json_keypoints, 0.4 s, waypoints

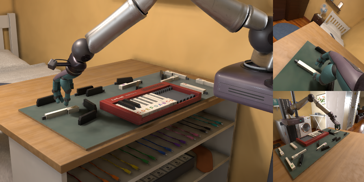R 619 393 61, 0 0 -100, 100 -3 0, 25, tips 15 27 124, 24 67 126, 6 67 125, -10 40 66, -21 39 60. Base. Camera -356 1037 496, 65 -69 -32, -72 -69 3
{"arm": {"points": [618.6, 393.1, 180.8, 596.1, 393.8, 60.8, 641.0, 392.3, 60.8], "thumb": [15.1, 26.9, 124.2], "index": [23.9, 66.7, 125.7], "middle": [6.5, 67.1, 125.2], "ring": [-9.7, 40.4, 65.9], "little": [-21.2, 39.1, 59.6]}, "base": [0.0, 0.0, 0.000]}

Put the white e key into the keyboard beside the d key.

{"arm": {"points": [618.6, 405.9, 153.2, 595.9, 406.5, 33.3, 641.0, 405.1, 33.2], "thumb": [15.1, 27.1, 124.3], "index": [23.8, 66.2, 125.6], "ring": [-9.7, 40.3, 65.7], "little": [-21.0, 39.0, 59.7]}, "base": [-0.1, 0.0, 0.000]}
